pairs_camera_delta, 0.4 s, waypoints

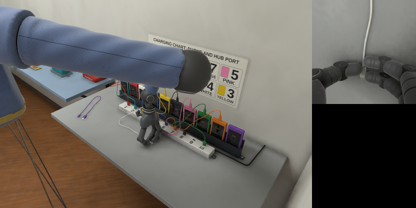R -33 195 1184, 0 89 46, 68 -34 65, 3, tips 0 -15 158, 15 8 161, -15 13 160. Base. Camera 1661, 1 -84 -54

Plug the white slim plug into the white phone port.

position x=+0 y=-7 z=-4 grip=-3 thumb thumb_x=+0 thumb_y=+11 thumb_z=-6 index index_x=+0 index_y=-9 index_z=-6 middle middle_x=+0 middle_y=-9 middle_z=-5 | base forward=+0 left=+0 turn_left=+0.0
